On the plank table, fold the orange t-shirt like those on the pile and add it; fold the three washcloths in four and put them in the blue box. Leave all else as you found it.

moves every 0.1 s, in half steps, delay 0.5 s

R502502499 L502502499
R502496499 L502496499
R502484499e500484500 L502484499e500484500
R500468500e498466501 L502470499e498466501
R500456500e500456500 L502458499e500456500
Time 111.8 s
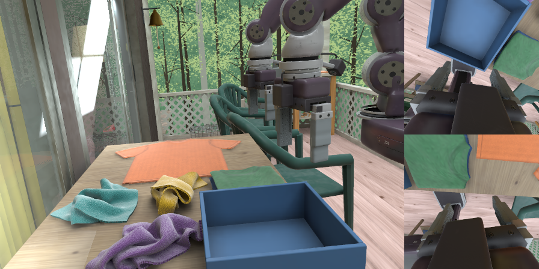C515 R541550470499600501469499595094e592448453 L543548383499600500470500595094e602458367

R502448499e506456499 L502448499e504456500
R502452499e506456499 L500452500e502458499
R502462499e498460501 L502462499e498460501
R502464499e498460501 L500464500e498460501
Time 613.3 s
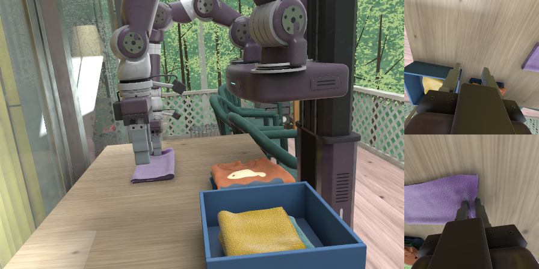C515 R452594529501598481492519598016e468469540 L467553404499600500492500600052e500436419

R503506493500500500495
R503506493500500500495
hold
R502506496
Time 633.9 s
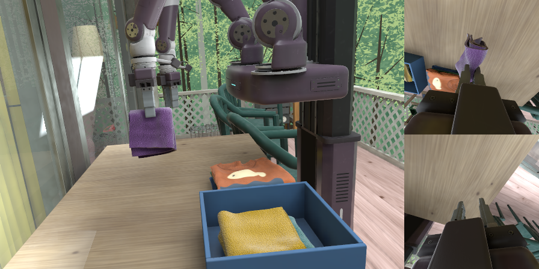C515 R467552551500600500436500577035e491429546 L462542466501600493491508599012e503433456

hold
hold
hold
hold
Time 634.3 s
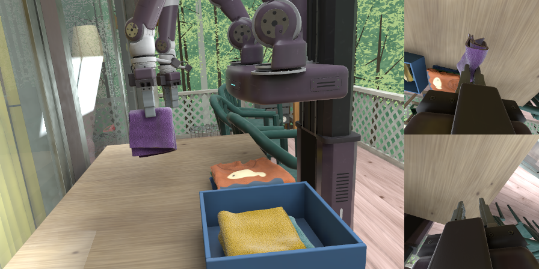C515 R467552551500600500436500577035e491429546 L462542466501600492491508599012e503433456

hold
hold
hold
hold
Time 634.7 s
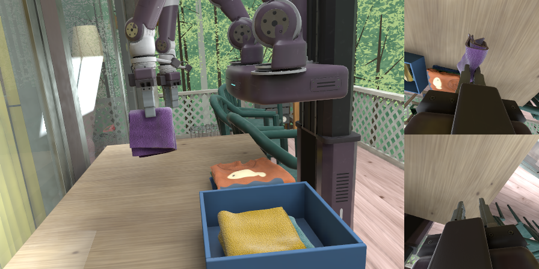C515 R467552551500600500436500577035e491429546 L462542466501600492491508599012e503433456

L508496471503500501500
L515492444
L517490433
L516490431501500502500
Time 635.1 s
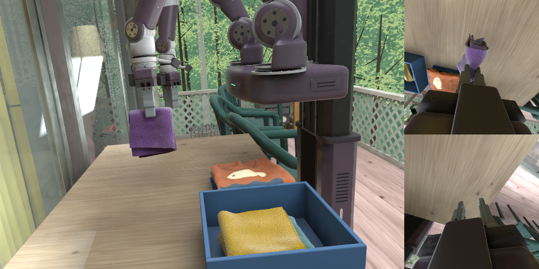C515 R467552551500600500436500577035e491429546 L462542466501600492491508599012e503433456

L516490431
L517490433
L516490434500500500500
L517492433
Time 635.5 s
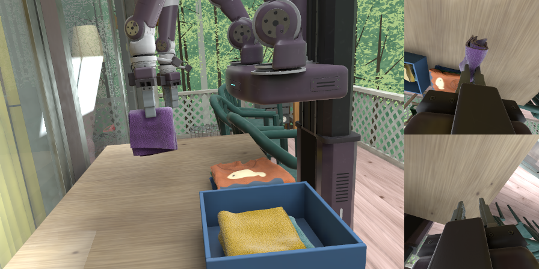C515 R467552551500600500436500577035e491429546 L463542460501600494491507599012e505431453

L517492433500500500500
L517492433
L514494435500500500500
L514498435
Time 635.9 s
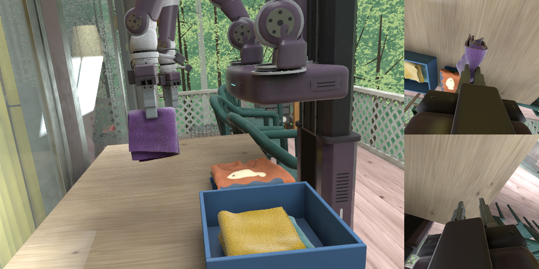C515 R467552551500600500436500577035e491429546 L466539446500600494491506599012e509428445

L514500435500500500500
L516502434
L516502434
L514502435
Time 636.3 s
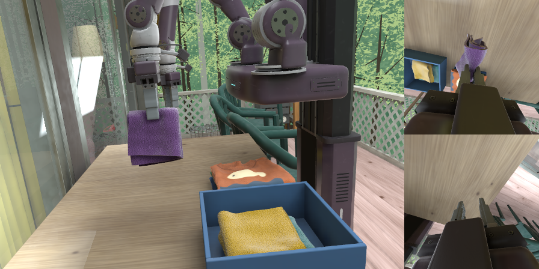C515 R467552551500600500436500577035e491429546 L470537431500600495491505600012e512426438

L515502437
L515500437
L514500435
L514502435
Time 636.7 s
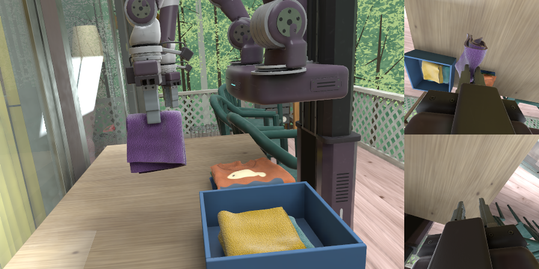C515 R467552551500600500436500577035e491429546 L472537417500600496492504600012e513425431

L514502435
L514500435
L516502434500500500500
L513502438
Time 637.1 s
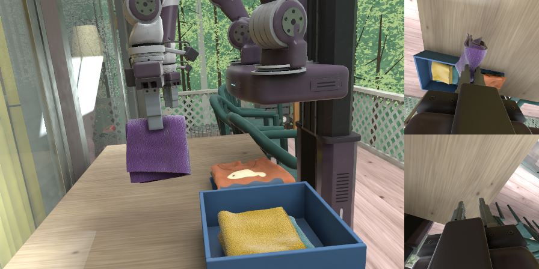C515 R467552551500600500436500577035e491429546 L475537403500600496492504600012e514426425

L509502461
L504500488
hold
hold
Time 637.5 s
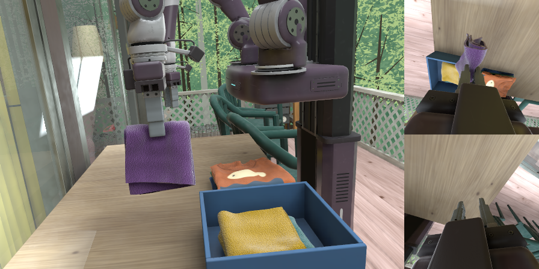C515 R467552551500600500436500577035e491429546 L478537389500600495492505600012e515428418

hold
hold
hold
B497501500
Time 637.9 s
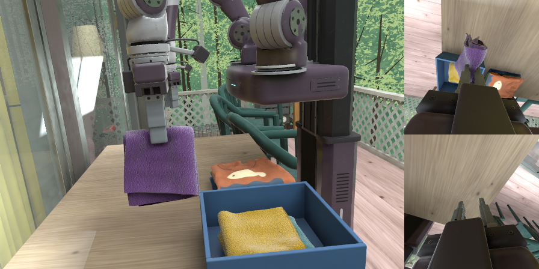C515 R467552551500600500436500577035e491429546 L480537380500600495492505600012e515429413

B487504500
B474507500
R509498499501498502500 B461510501
B451513501
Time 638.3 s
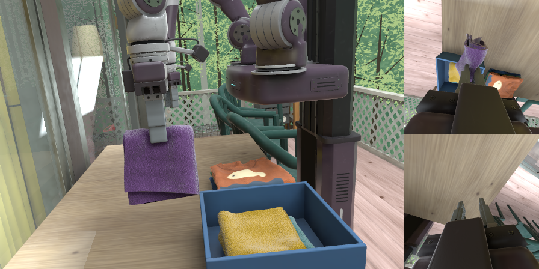C515 R467552551500600500436500577035e491429546 L480537380500600495492505600012e515429413

B444516501
B444516501
B445515501
B450514501
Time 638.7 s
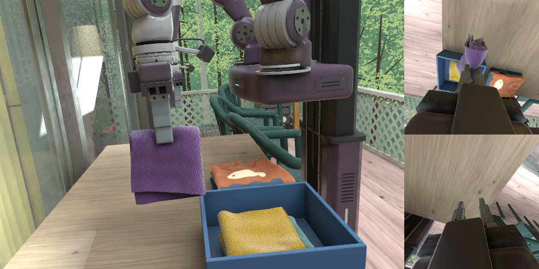C515 R472552550501600500436501577035e497429545 L485537379501600495492505600012e521429412

B458512501
B470508500
B483504500
hold
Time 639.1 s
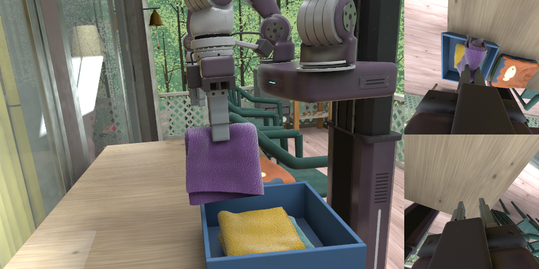C515 R496552545500600500435500576035e520429540 L510537374500600495491505600012e545429408

hold
hold
hold
hold
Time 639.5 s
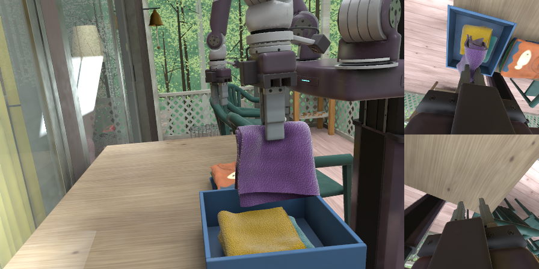C515 R515551541499600500435499576035e539429537 L529537371500600495491505599012e563429404

hold
hold
hold
hold
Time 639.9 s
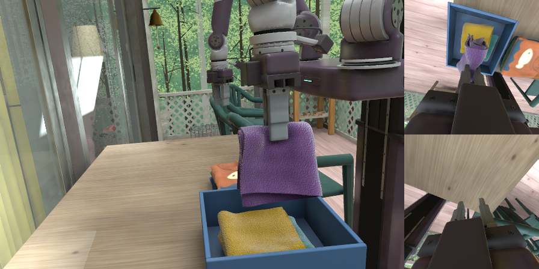C515 R515552541500600500435500576035e540429536 L529537371501600495491505599012e565429404

hold
hold
hold
hold
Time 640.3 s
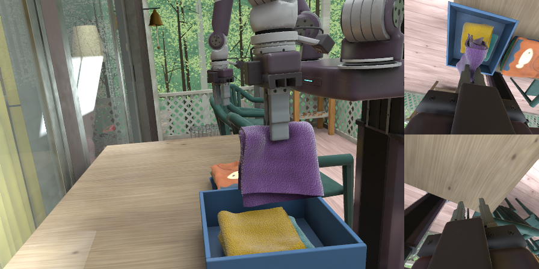C515 R516552541500600500435500576035e540429536 L530537371500600495491505599012e565429404

hold
hold
hold
hold
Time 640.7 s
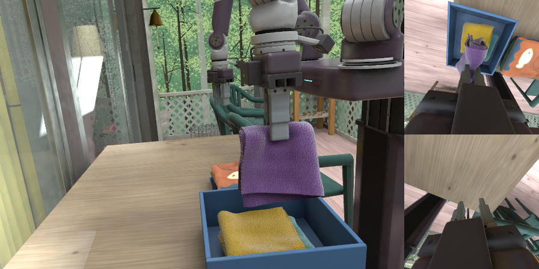C515 R516552541500600500435500576035e540429536 L530537371500600495491505599012e565429404

hold
hold
hold
hold
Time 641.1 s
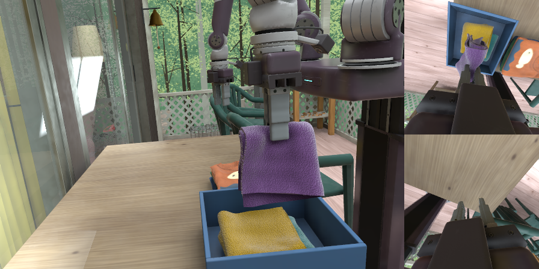C515 R516552541500600500435500576035e540429536 L530537371500600495491505599012e565429404

hold
hold
L502518492501500497500
L503536482
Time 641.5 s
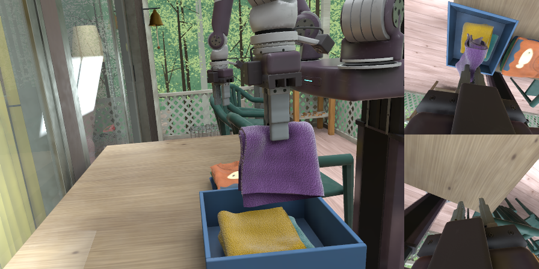C515 R516552541500600500435500576035e540429536 L530537371500600495491505599012e565429404

L505544478500500496500
L505542478500500496500
L505532478498500497500
L504524476496500498500
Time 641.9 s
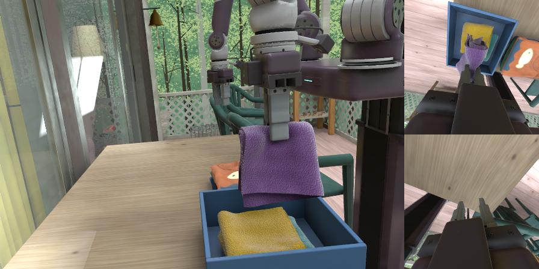C515 R516552541500600500435500576035e540429536 L530537371500600495491505599012e565429404

L501520476494500499500
L502520477
L503518475494500499500
L505520478494500499500
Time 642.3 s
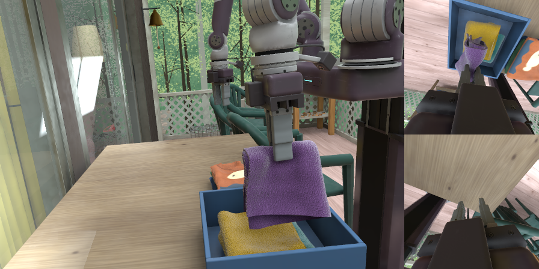C515 R516552541500600500435500576035e540429536 L530545366504600495491505599012e560435398

L503520493494500499500
L499518510
L499518517496502498500
L500520519
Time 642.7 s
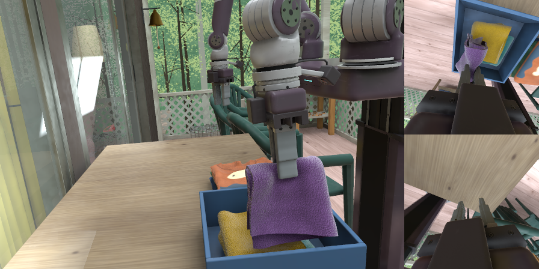C515 R516552541500600500435500576035e540429536 L531550361505600493491508599012e558439395

L500520519496500498500
L501520516
L500520519497500499500
L499520522
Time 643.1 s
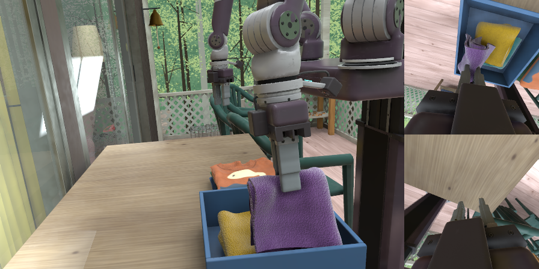C515 R516552541500600500435500576035e540429536 L531554359506599489492511599012e557442393

L499522522499500498500
L499522522
L499522522
L501522521499500498500
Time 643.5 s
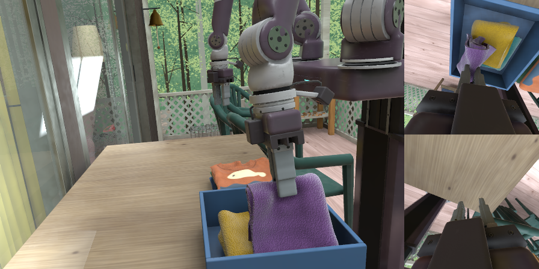C515 R516552541500600500435500576035e540429536 L531558363508599487492513599012e554444395

L500520519
L502520518
L501520516
L499520514
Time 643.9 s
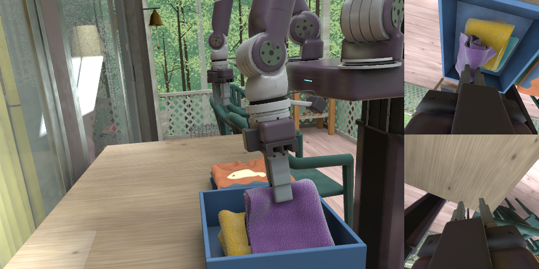C515 R516552541500600500435500576035e540429536 L530563367509599487492514599012e552446396

L499520514
L499518514
L499518514
L500518512503500501500
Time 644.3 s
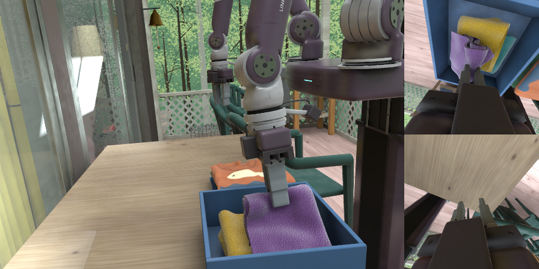C515 R516552541500600500435500576035e540429536 L530567372510599486492514599012e550449398

L501516509
L501516506
L501516506
L500516507503500501500
